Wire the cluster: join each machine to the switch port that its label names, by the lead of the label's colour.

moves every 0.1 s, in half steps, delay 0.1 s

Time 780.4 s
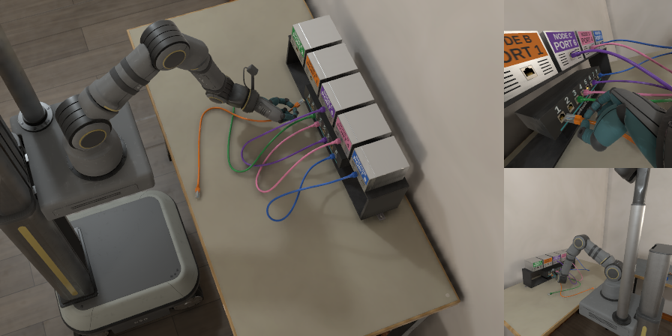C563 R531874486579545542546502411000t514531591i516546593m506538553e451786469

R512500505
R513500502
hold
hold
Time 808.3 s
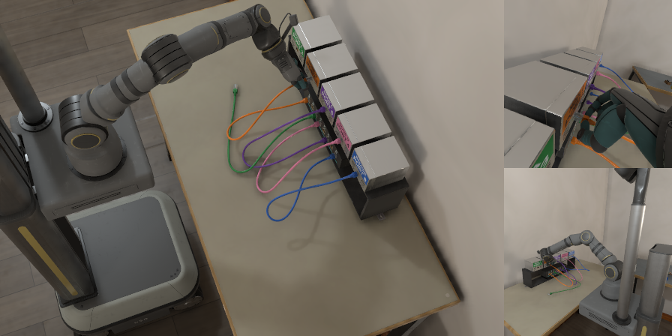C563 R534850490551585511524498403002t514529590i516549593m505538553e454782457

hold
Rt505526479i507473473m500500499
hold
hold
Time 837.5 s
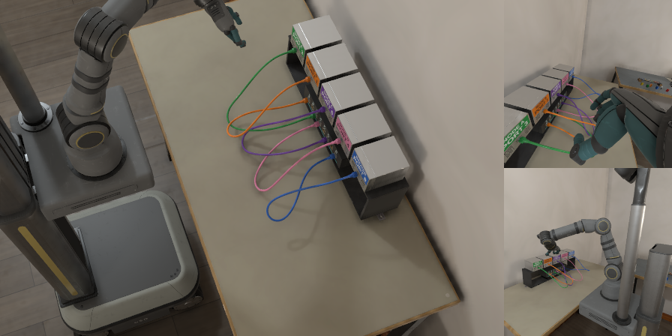C563 R494814500556582510518500402032t513508592i513570593m505536562e423759454

hold
hold
hold
hold
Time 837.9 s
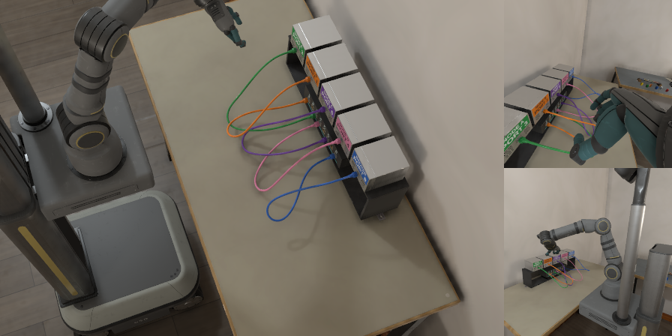C563 R494814500556582510518500402032t513508592i513570593m505536562e423759454

hold
hold
hold
hold
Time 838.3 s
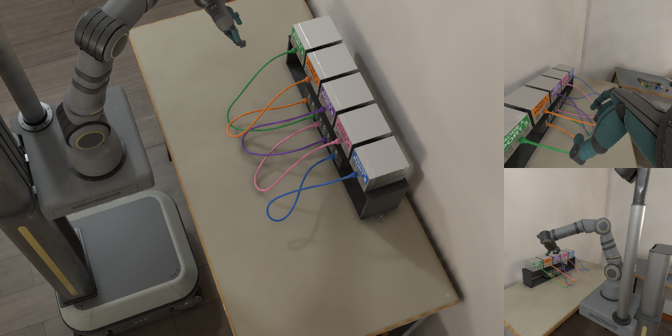C563 R494814500556582510518500402032t513508592i513570593m505536562e423759455

done
